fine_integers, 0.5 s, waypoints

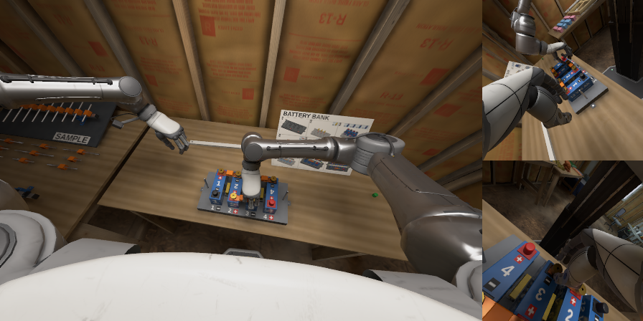R 379 -16 142, 0 1 -100, -100 -5 -1, 28, tips 15 29 134, 26 73 135, 7 73 135, -11 43 71. L 506 300 262, 0 -1 -100, 20 98 0, 28, tips 15 -28 134, 26 -72 135, 7 -73 135, -11 -44 71. Base. Head 5 55. Camera 128 9 761, 57 5 -82, 9 -100 0
37855,-1575,14152,-22635,21622,69,2810,1494,2862,13422,2567,7263,13513,715,7319,13486,-1088,4334,7111,50598,30018,26224,3119,31249,-80,2814,1487,-2826,13438,2558,-7243,13515,695,-7276,13523,-1075,-4385,7079,0,0,0,929,9614

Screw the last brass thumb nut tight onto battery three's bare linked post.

37879,-1567,12791,-27739,14683,-57,2043,1594,3361,13422,2567,6863,13513,715,6919,13486,-1089,4333,7120,50600,29997,26228,3117,31246,-75,2831,1454,-2793,13361,2556,-7248,13513,641,-7286,13489,-1073,-4366,7020,-7,8,1,949,9615
